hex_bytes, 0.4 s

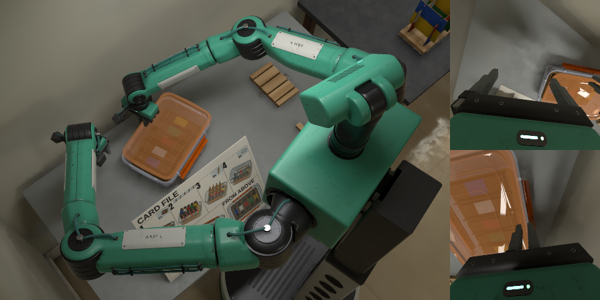R -218 1627 837, 1 100 -2, -87 1 50, 12. L -341 1549 641, 1 100 0, 48 0 88, 110. Base. Camera 1749, 3 91 41, 100 -3 0

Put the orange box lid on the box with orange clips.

8358168037FE8037F0FFF7FE8047FE80080080000D800800800
